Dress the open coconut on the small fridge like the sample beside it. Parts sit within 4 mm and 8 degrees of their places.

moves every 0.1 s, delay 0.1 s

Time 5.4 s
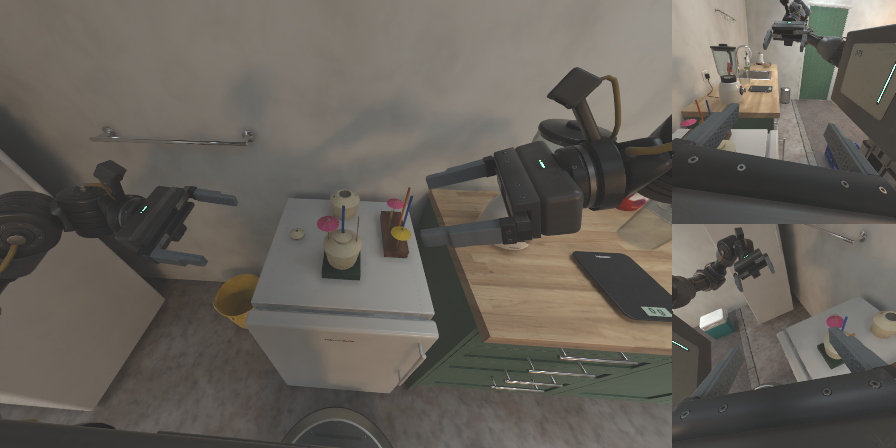C544 R530547306418550529533500594110e647525269 L453565315599507487486518403110e354588271

hold
B500500496
B500500486
B500500471
R502500500e501494494 L502500500 B500500457
Re501490491 B500500445
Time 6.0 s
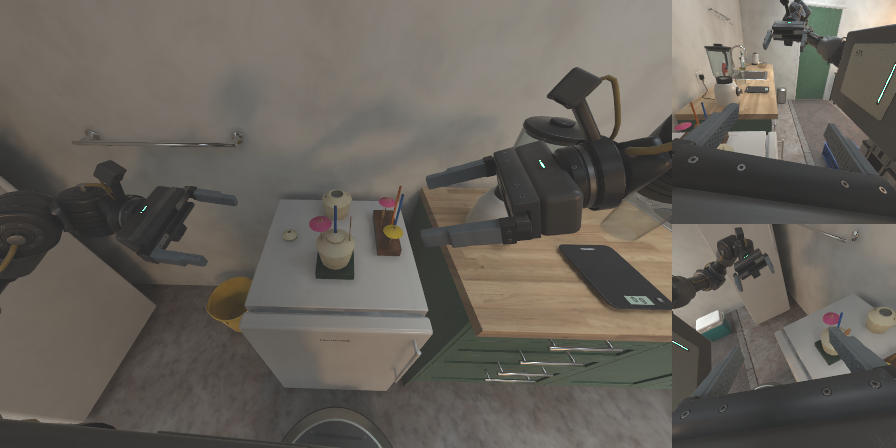C544 R530547306418550528533500594110e647524268 L453565315599507487486518403110e354588271

B500500436
Re500493495 B500500429
R501500499 B500500424
Re500494495 L501500500 B500500423
B500500425
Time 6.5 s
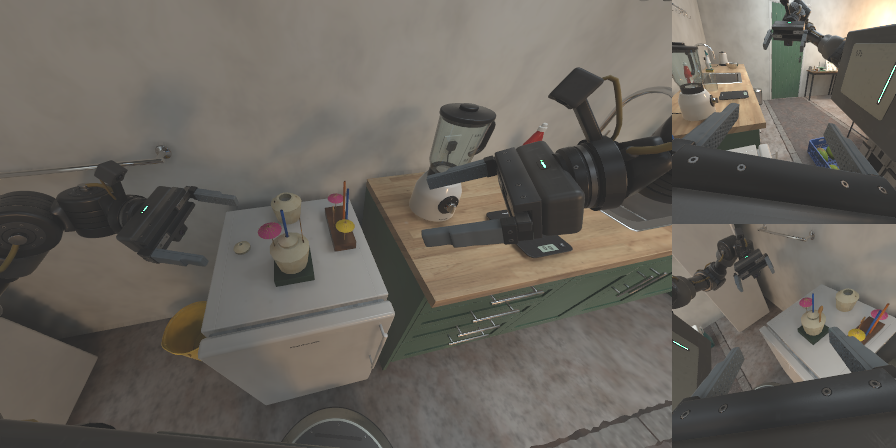C544 R531547306418550528533500594110e647521265 L453565315599507487486518403110e354588271

B500500429
B500500436
B500500446
Re500506504 L498500500 B500500458
R498500500 B500500472
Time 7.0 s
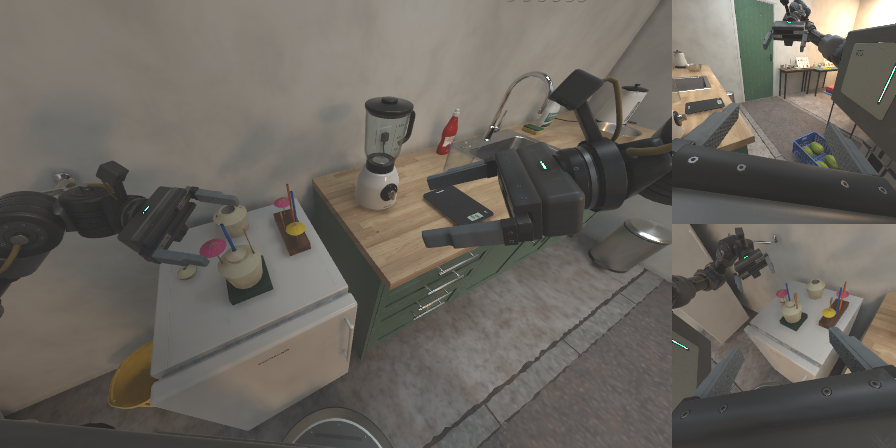C544 R531547306418550529533500594110e647521266 L453565315599507487486518403110e354588271

Re499508507 L498500500 B500500486
R498499501e499513512 L498499499
R498500500
hold
hold
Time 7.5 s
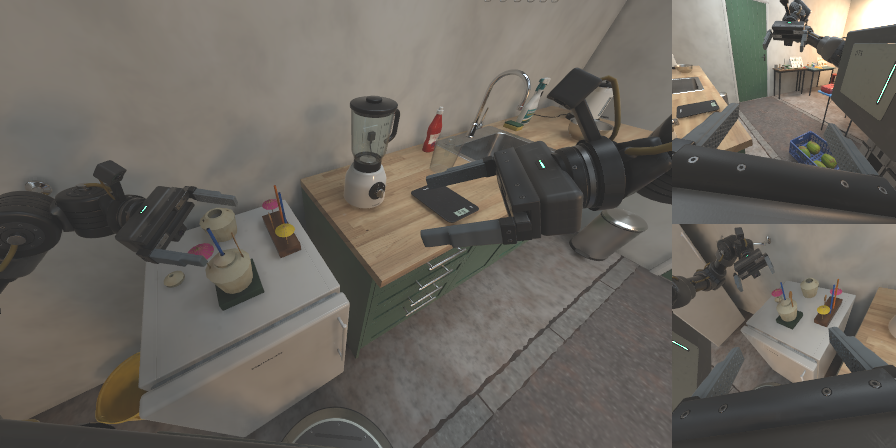C544 R530547306418550528533500594110e647525269 L453565314599507487486518403110e354588270

hold
L493506500498496502500
L484514502496492504496
L475521503494489507500
L469525503493486508493
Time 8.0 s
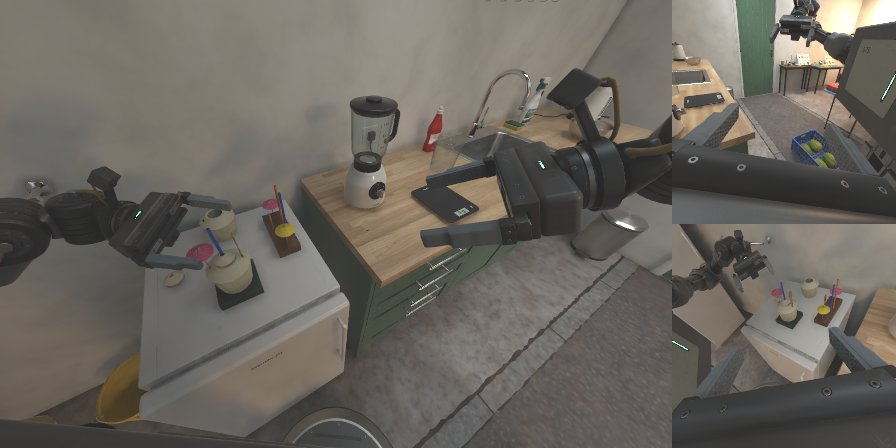C544 R530547306418550528533500594110e647525269 L447570315599512496494512401109e349584262

L467527503492485509500
L467528503491484509497e493496464
L467528503491485509500
L466529503492485509500
L466529504492485510500
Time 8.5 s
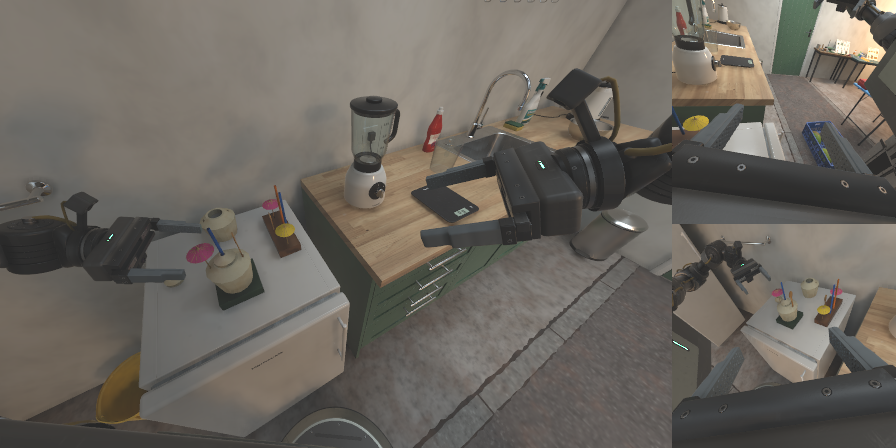C544 R530547306418550528533500594110e647525269 L430584317594528519520499402100e346583243

L465529504491484510495
L466528505491484510500
L466529506491484509497
L467529508492484509500
L467529510492485510497
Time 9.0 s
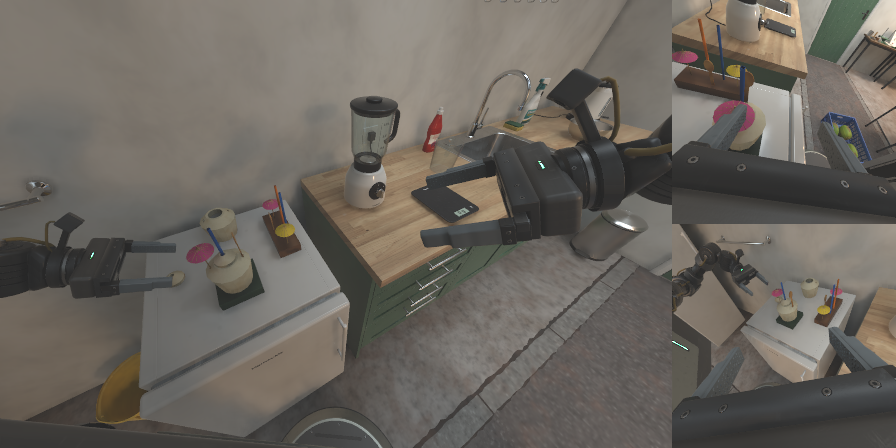C544 R530547306418550528533500594110e647525269 L412599320579547538548491413092e347586234

L468528513492485510500
L469528514491485509500
L469528516491484509500
L469528518492484510495
L469528519492484510500
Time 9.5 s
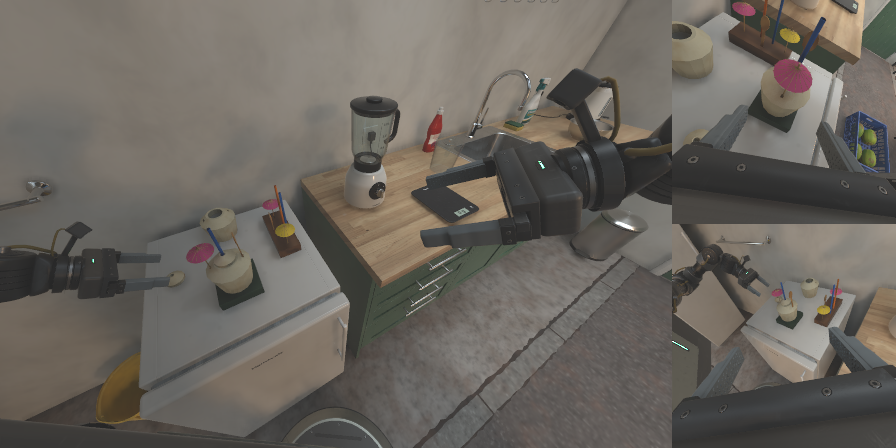C544 R530547306418550529533500594110e647525269 L396613328558565549571489431084e345582235

L470527519492484509497
L470527519492484509500
L470527519492485510497
L470527518492485510500
L471527518492485509500e494459527
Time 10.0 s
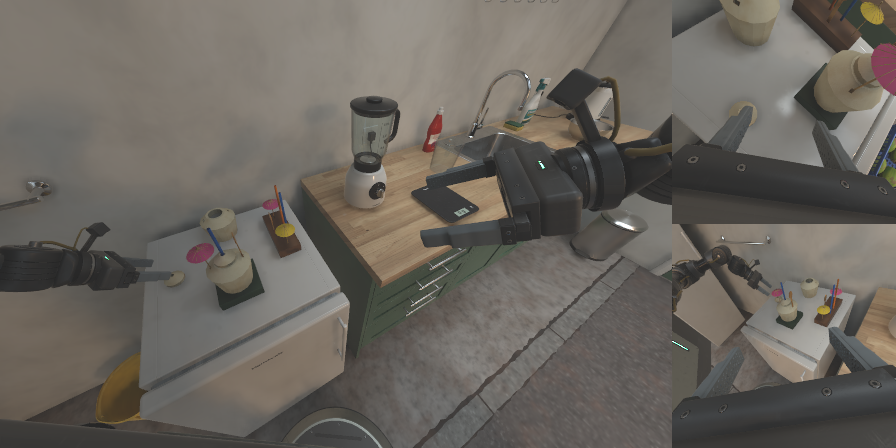C544 R530547306418550529533500594110e647525269 L380628338532580551589494454078e343572243

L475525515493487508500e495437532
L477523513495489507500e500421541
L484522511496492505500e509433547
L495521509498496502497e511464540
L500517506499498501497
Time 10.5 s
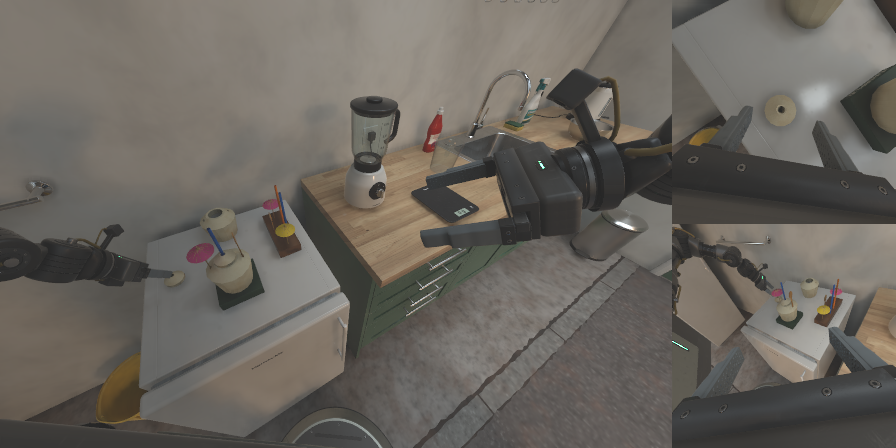C544 R530547306418550529533500594110e646525269 L370640345515587547595500470075e344542263

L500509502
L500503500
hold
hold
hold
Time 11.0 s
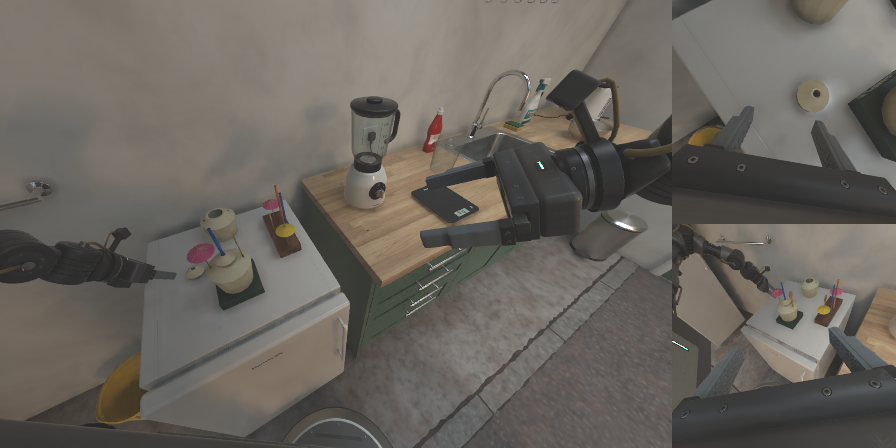C544 R530548306418550529533500594110e647525269 L370643345514587547596500471075e346542267

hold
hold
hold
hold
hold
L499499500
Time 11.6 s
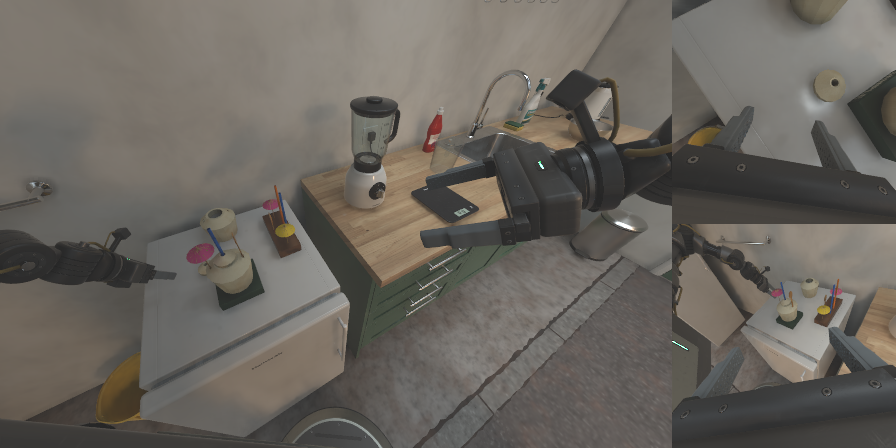C544 R530548306418550529533500594110e647525269 L371643345514587547596500471075e345542267

L496498499
L493498498501499500500
L491498497501498501500
L490497496500498501500e497503490
L489497495500498501500e497502489
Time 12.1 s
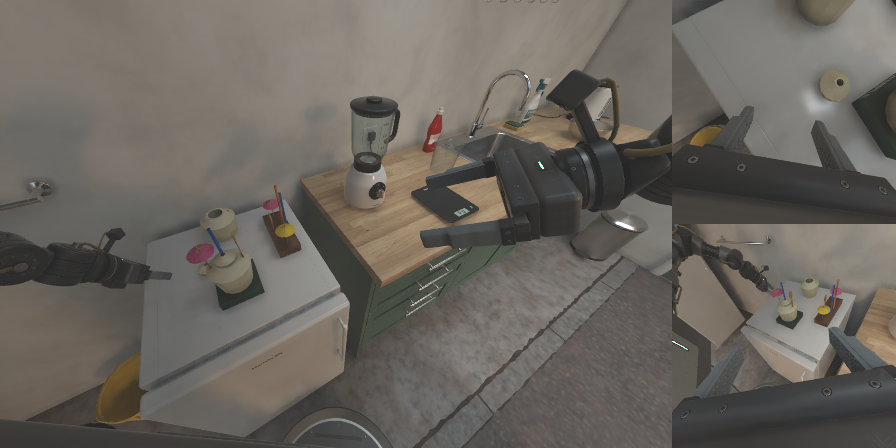C544 R530547306418550528533500594110e647525269 L367641344512587548596501473075e344543263

L488498494500497501500e497505489
L488499494500497501500e496507486
L489499494500497501500e497509487
L491501494e497512487
L495503494500499500500e497514486
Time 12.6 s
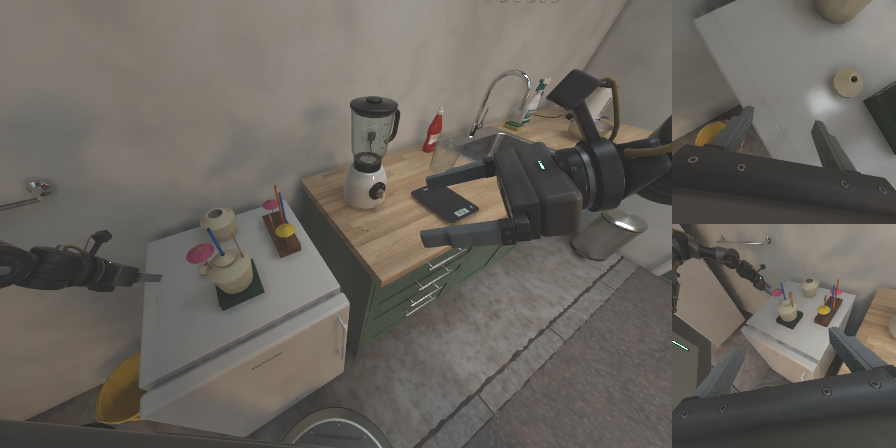C544 R530547306418550528533500594110e647525269 L361640341509587548597503477075e342547256

L499503496500499499500e498517489
L503506497
L507507500499501499500e499523493
Re499504500 L511507502499502498500e500523498
L516506505500503498500e502523503
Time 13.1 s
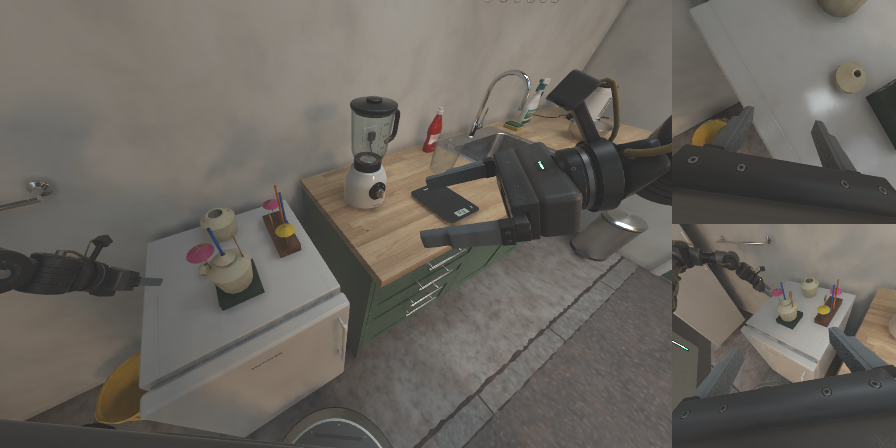C544 R530546306418550528533500594110e647525269 L363643340511587548597500477075e342556252

L521504509500505498500e503523506
L525506510499506498500e504523510
L524503512500506498500e505520513
L525501514500507499500e505518513
L525499514500507499500e506516516
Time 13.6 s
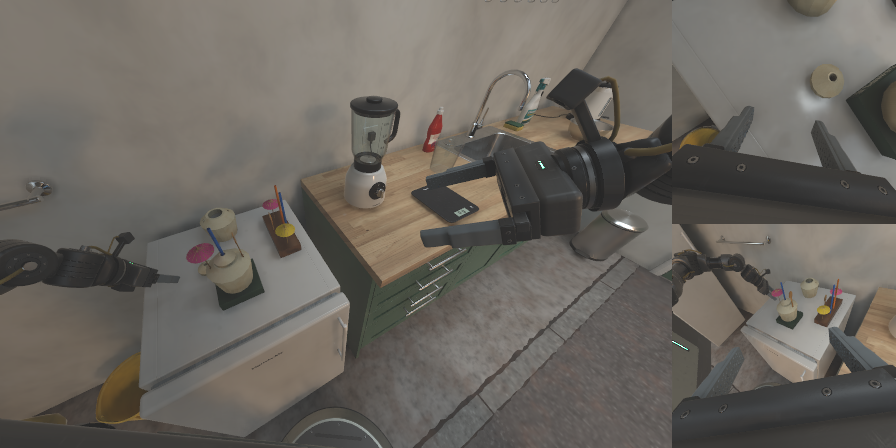C544 R530547306418550529533500594110e647526269 L374646345518587546594497467075e344568257

L525496514500507500500e506512517
L524495513501507500500e506509517
L522495513501507501500e506507517
L519495512501507501500e506505516
L516494510500506501500e505503514
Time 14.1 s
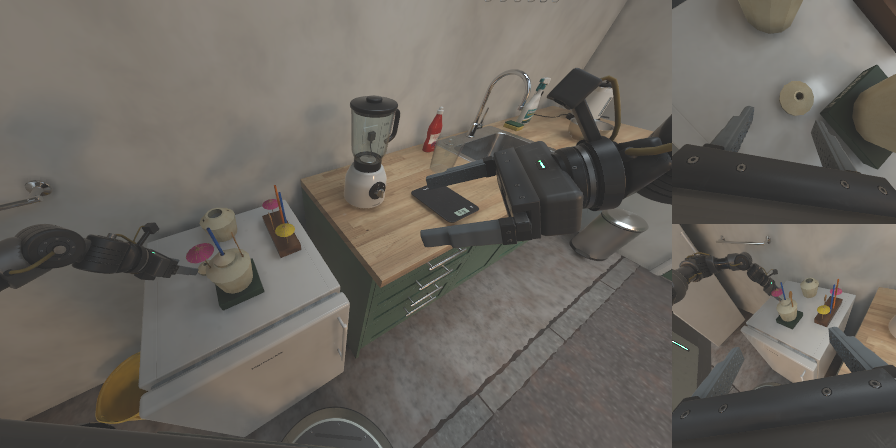C544 R530547306418550529533500594110e647526269 L386644352523587544590499455075e347573266

L514495508500505501500e504501512
L510496506500504501500
L507496505
L504498502501501500500
hold
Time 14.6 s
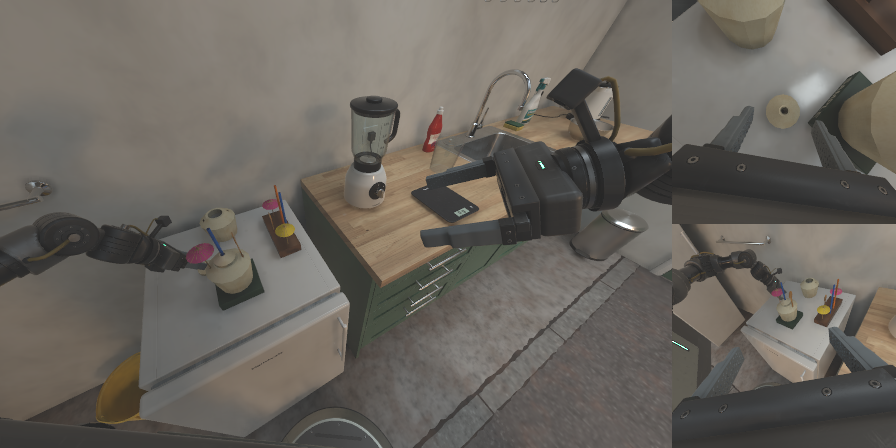C544 R530547306418550528533500594110e647526269 L391642355525587543587500450075e349574270

hold
hold
hold
L502508504
L504518507499500500500
L506524509
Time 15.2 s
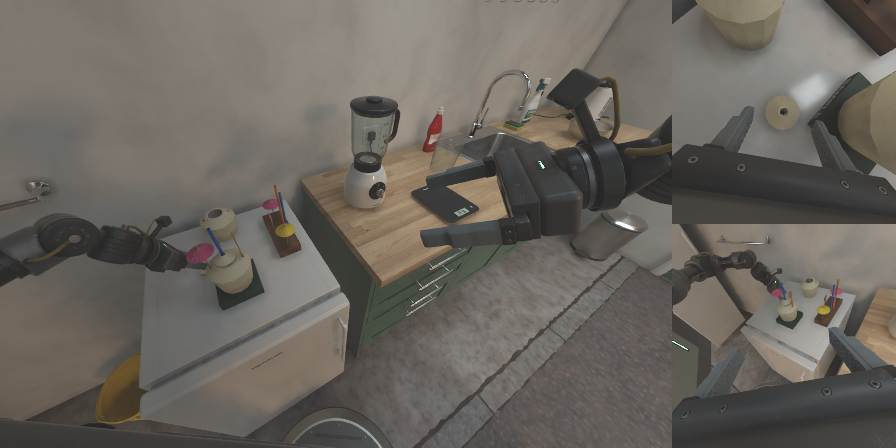C544 R530547306418550529533500594110e647526270 L391644356525586544587500450075e350576272

L505525509
L504521506
L502516503
L502508502
hold
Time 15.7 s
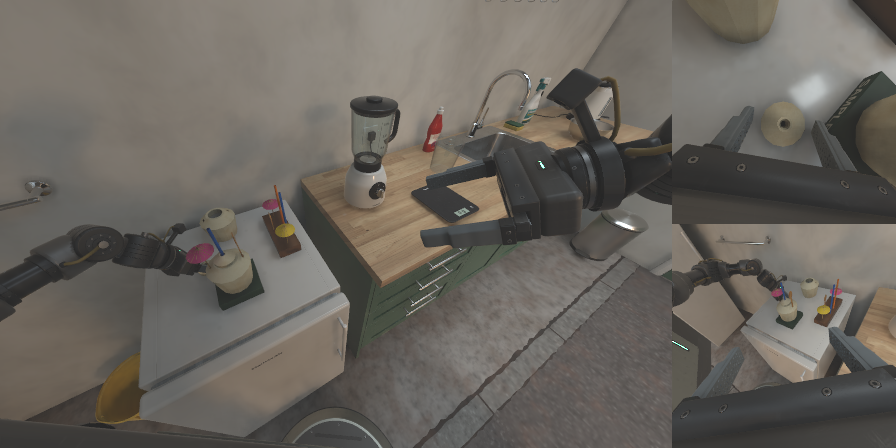C544 R530547306418550528533500594110e647526269 L394655359525587543587499450075e353582274

L500500500
L500500500500500500478
hold
hold
hold
hold
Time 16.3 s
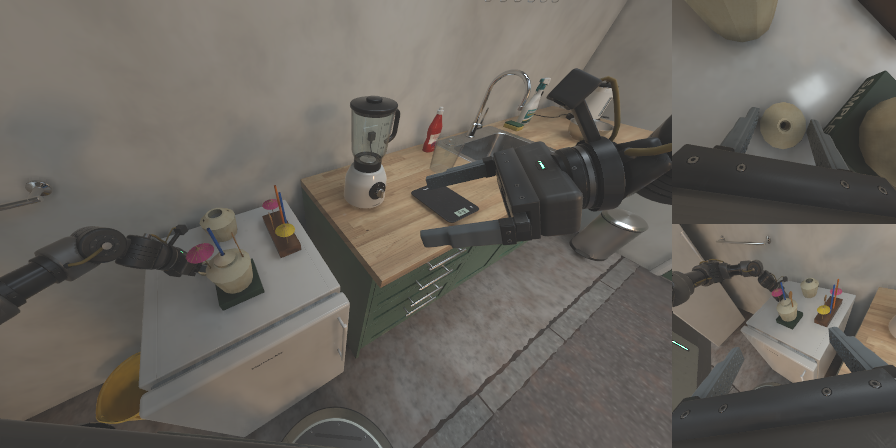C544 R530547306418550528533500594110e647526269 L394655360525587543587499450056e353582275

hold
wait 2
L500488501
L499475504500499500500
L499463514500496501500
L499459524500493500500
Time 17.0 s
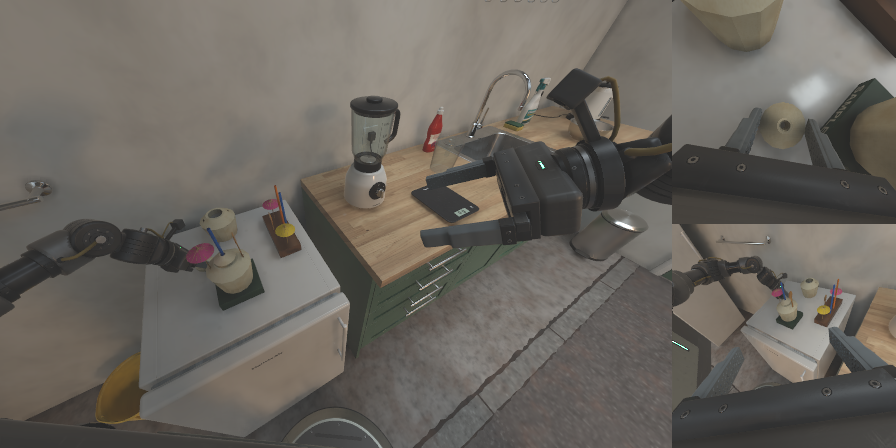C544 R530547306418550529533500594110e647526270 L393646362524587544588500452056e353579276

L499459533500491500500
L498461537499490500500
L498464541499490500500
L499468543500490500500e521485538
L499475546500489501500e525482540
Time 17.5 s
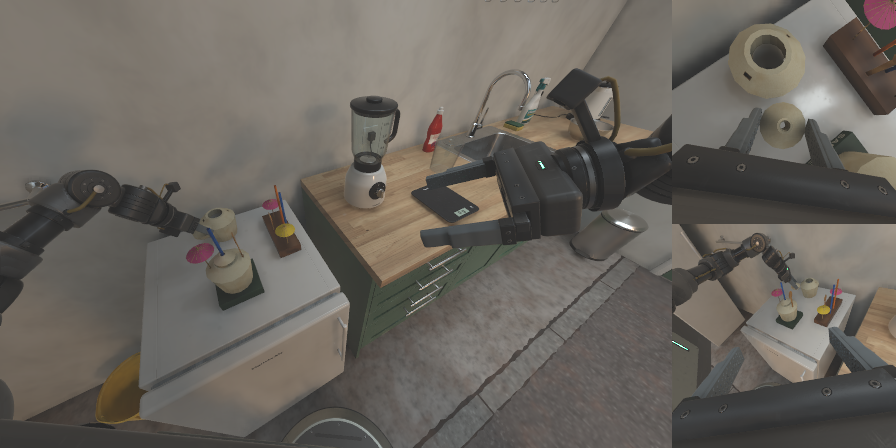C544 R530547306418550529533500594110e647526269 L393627381517587546595499468056e361574293

L498481548500489501500e529484540
L498492546500490501500e531489536
L498503540501492501500
L499511525501495500500
L499515509
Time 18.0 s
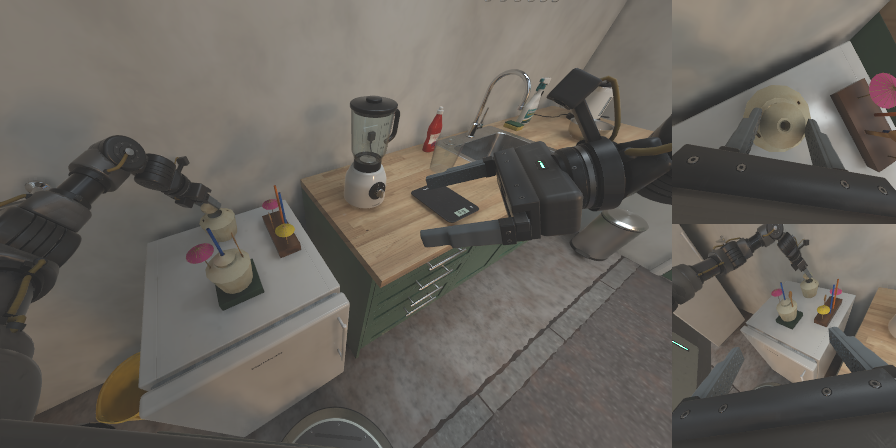C544 R530547306418550529533500594110e646526269 L392624402509587548598499483056e375568309

L498511501
L499505499
hold
hold
hold
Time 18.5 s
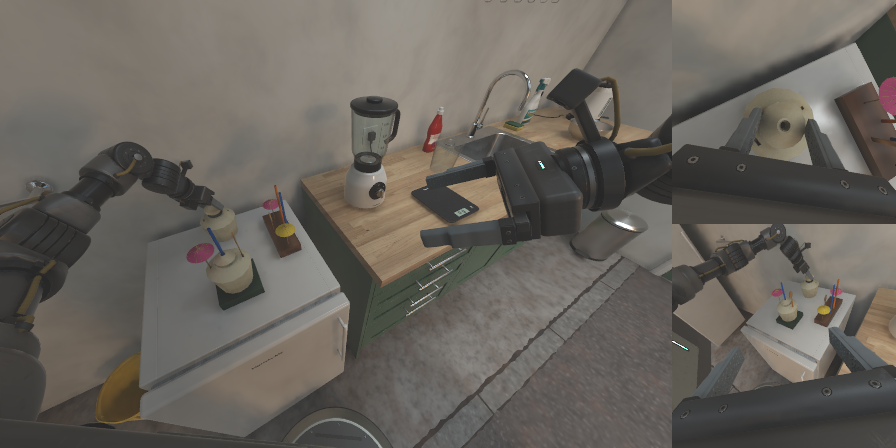C544 R530547306418550528533500594110e647526269 L392627403509587549599499483056e375570309

hold
hold
L499501499
L500502499
L500504500
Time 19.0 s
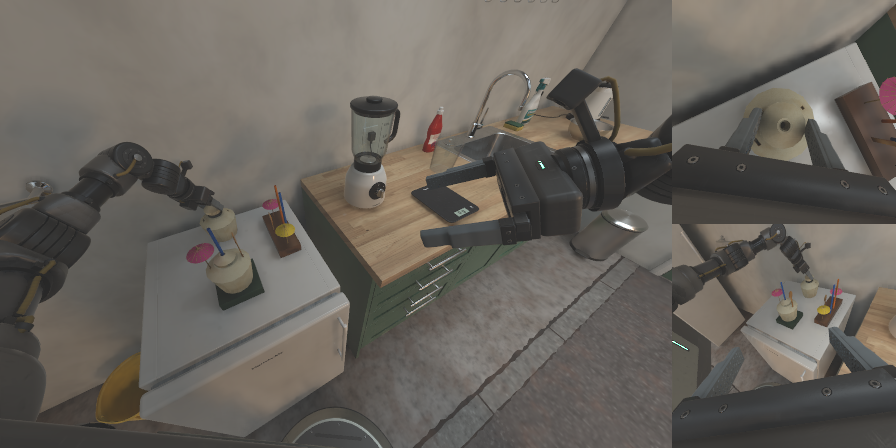C544 R530547306418550528533500594110e647526269 L392627402509587549599499483056e375570309

L500504500
L500505500
L500504500
L500505500
L500505499
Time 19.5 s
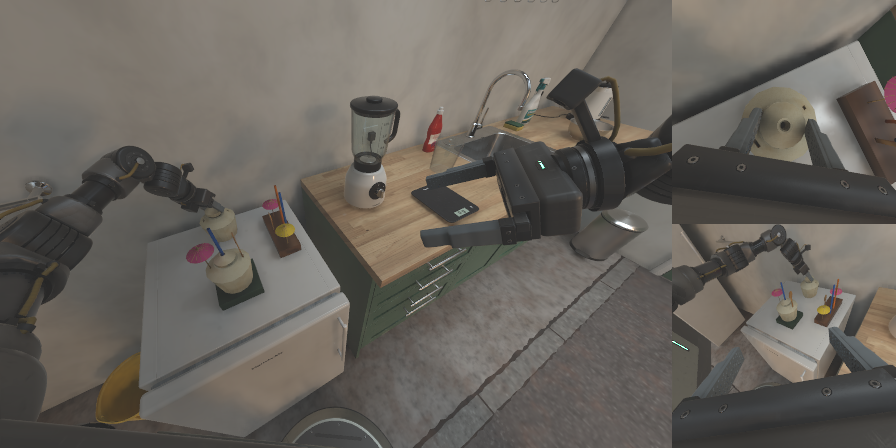C544 R530547306418550528533500594110e647526269 L392630403509587549599499483056e376571309

L501505499
L500503500
hold
L500500500
hold
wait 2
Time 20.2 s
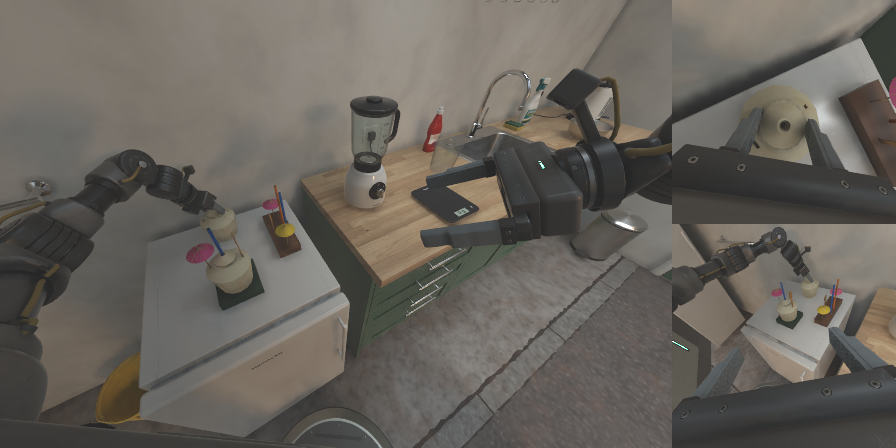C544 R530547306418550528533500594110e647526269 L392631402509587549599499483056e376572309

L500500500500500500513
hold
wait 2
L500498499
L500489497
L502479495500501500491
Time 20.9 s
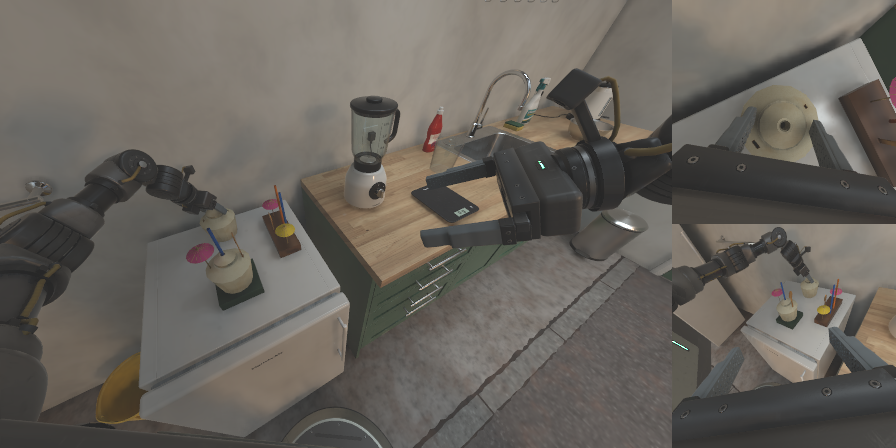C544 R530547306418550528533500594110e647526269 L392631402509587548599499483069e375572309

L515475498501504500500
L530477503503508499481
L544483509504511499500
L549489512505512499489
L552492513505513498500
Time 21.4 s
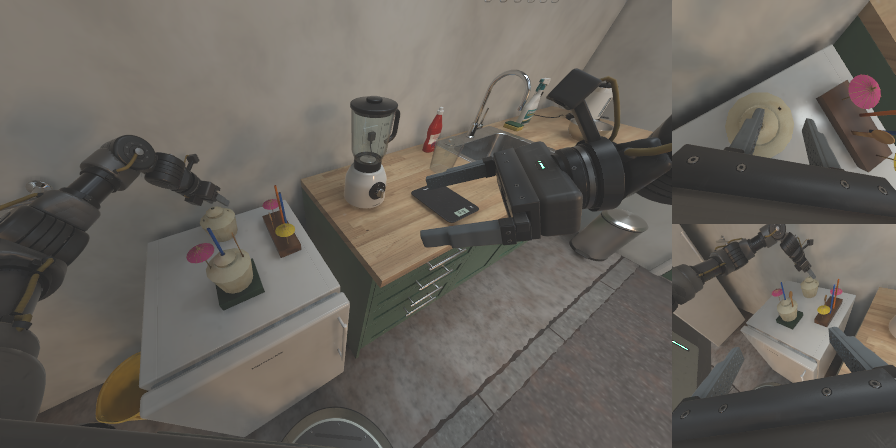C544 R530547306418550529533500594110e647526270 L405620404516585551596499471044e378569312

L551492513505513498490
L550492512504513498500
L549493513505513498494
L544499512504511498500
L536506511503509499500
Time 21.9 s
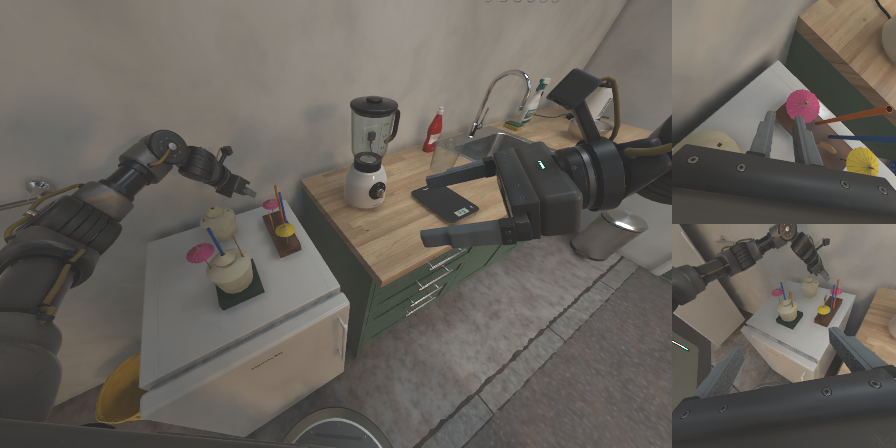C544 R530547306418550529533500594110e647526269 L431617410530579553587500450023e389570319

L522510508502505499500
L510512506
L503509502
hold
hold
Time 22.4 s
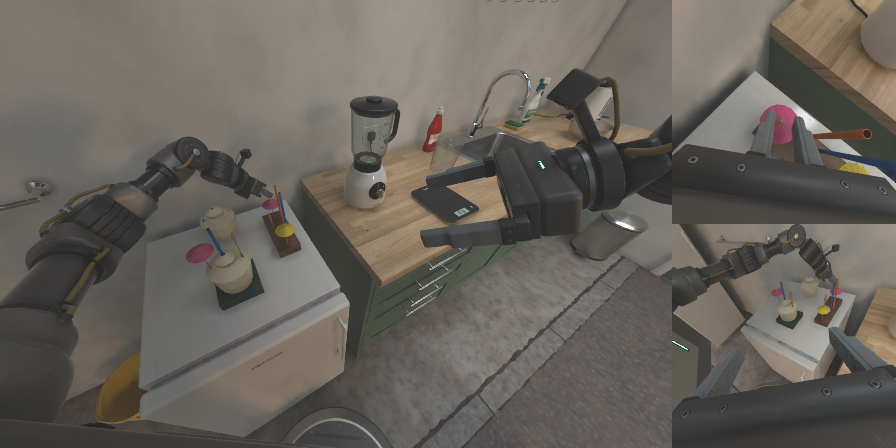C544 R530547306418550528533500594110e647526269 L439621413535578552584500445023e393572321

hold
hold
hold
L500507502500501500500
L502514504
L503516505
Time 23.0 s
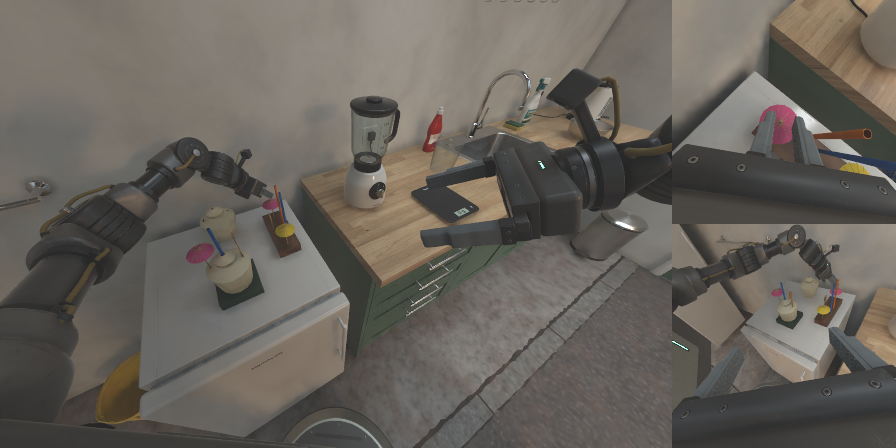C544 R530547306418550529533500594110e647526269 L439623414535578552583500444023e394573321

L502512504
L501507502
hold
hold
L499500499500500501477
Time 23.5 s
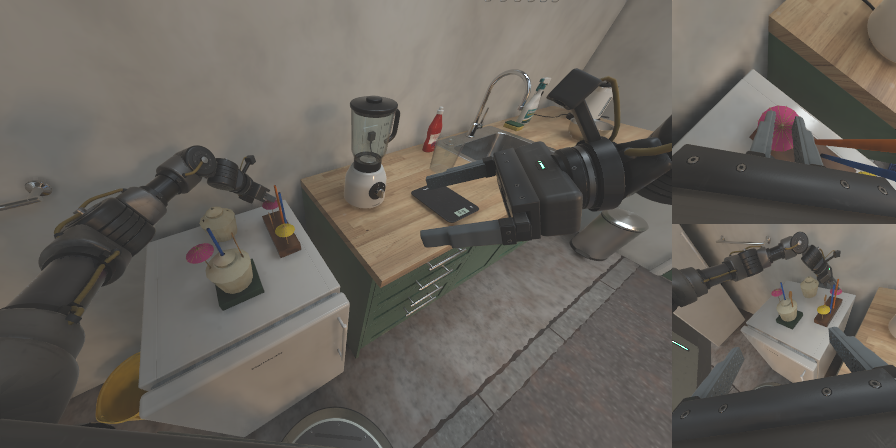C544 R530547306418550528533500594110e647526269 L440627415535578552583500444023e396574322

hold
L500500500
hold
hold
hold
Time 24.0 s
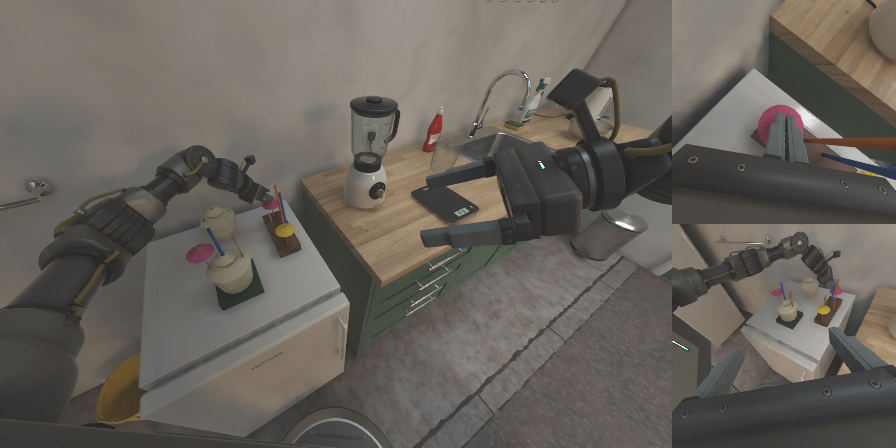C544 R530547306418550528533500594110e647526269 L440627415534578552583501444002e396574322

L500488500
L500475500
L497463500501499500500
L492460498500498500500
L477464496500494500500
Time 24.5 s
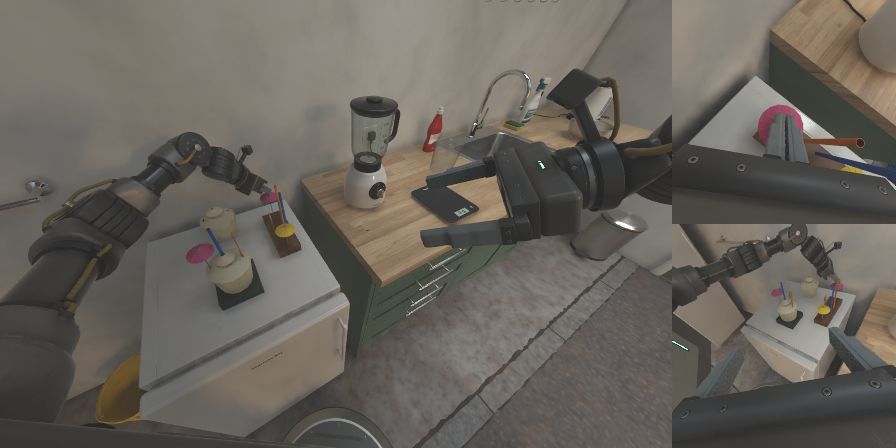C544 R530547306418550528533500594110e646526269 L439614415534578553584501446002e394568322

L462473494500490499500
L451479493500488499500
L449481492500488500500
L449481492500487500500
L451482492501487500500
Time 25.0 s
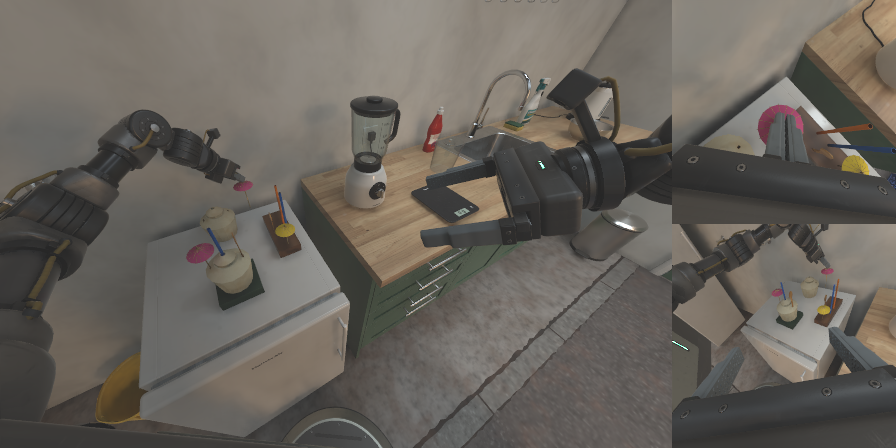C544 R530547306418550528533500594110e647526269 L416602411523578559593500463002e381562315

L455487493501488500500
L462495494500490500500
L477506496500494500500
L490513498
L499510500
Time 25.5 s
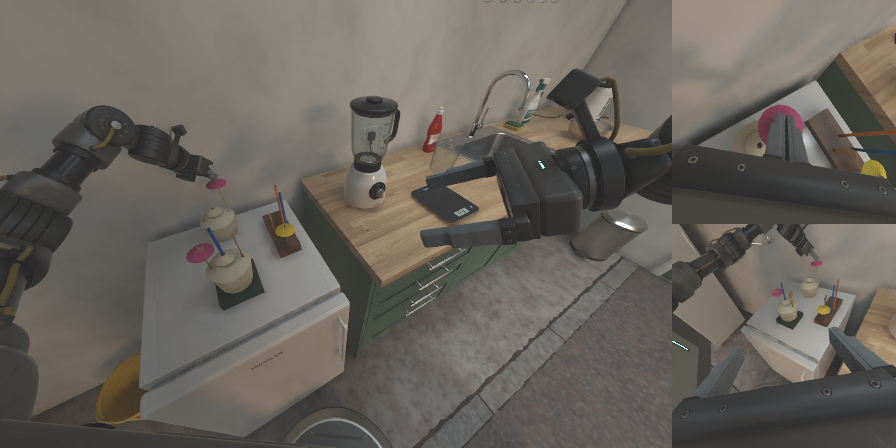C544 R530547306418550528533500594110e647526269 L400602409515577562597500477002e374562310

L501504500
hold
hold
hold
L500501501
